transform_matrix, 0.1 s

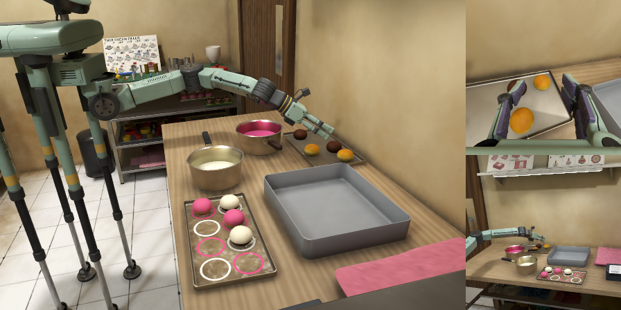R 1034 -153 117, 83 -11 -54, -6 -99 11, 67. Base. Camera 780 -1249 556, -5 90 -43, 100 3 -5
matrix: 0.549 -0.056 0.834 1.034 0.060 -0.993 -0.106 -0.153 0.834 0.108 -0.541 0.117; gripper: 0.067
base: 0.000 0.000 0.000

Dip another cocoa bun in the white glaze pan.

matrix: 0.563 -0.036 0.826 1.059 0.075 -0.993 -0.094 -0.110 0.823 0.115 -0.556 0.108
